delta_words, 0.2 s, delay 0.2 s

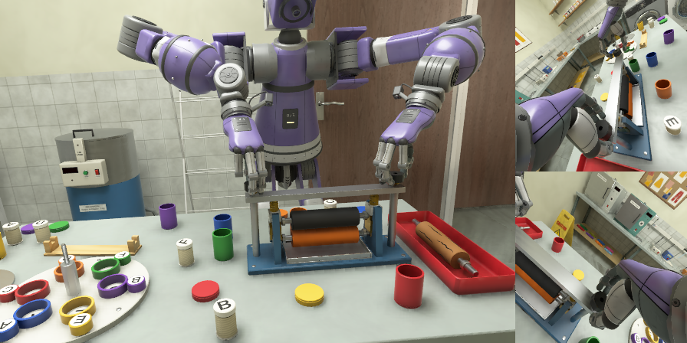R -20 214 658, 0 100 0, 21 0 -98, 44, tips 15 17 124, 24 76 125, 6 76 125, -10 40 66. L 273 215 672, 1 100 0, 80 -1 60, 44, tips 15 -18 124, 24 -76 125, 6 -76 125, -10 -40 66. Base. Camera 1190, -1 28 96, 100 5 0

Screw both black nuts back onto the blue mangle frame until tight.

R down 1 near 1 ccw 28t500500500m500500500r500500500 L left 1 away 1 ccw 28 tipleft 1 open 1t500500500i500500500r500500500 B500500500
